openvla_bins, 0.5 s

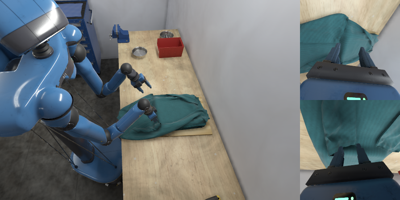R 26 125 1183, 27 44 86, -51 -69 51, 40. L -28 -82 1211, 54 52 66, 82 -48 -29, 59. Base. Camera 1991, 3 -58 -81

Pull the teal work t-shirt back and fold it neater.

122 138 150 130 131 143 101 108 132 140 120 124 129 152 128 128 128
